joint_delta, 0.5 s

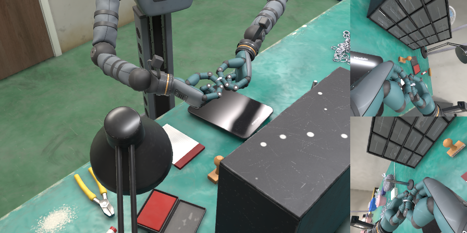R joints 44 24 -24 71 -82 60 -130, 562 -30 936, -17 98 3, 88 17 -45, 0, tips 18 41 107, 19 50 108, 7 44 64, -9 41 58, -21 41 52. L joints 68 38 -81 92 60 -12 127, 563 -36 937, 11 -99 1, -87 -9 48, 0, tips 17 -41 106, 19 -51 107, 7 -45 63, -10 -43 56, -22 -42 51. Torso joints 639. Camera 1328 -457 1581, -70 26 -66, 38 92 -3

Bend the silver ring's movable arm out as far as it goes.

R522506491480497524483500t502516490i504485488m500500499r499502498l500501499 L763452098438625771600500t503488492i502512494m500500500r500500500l501500500
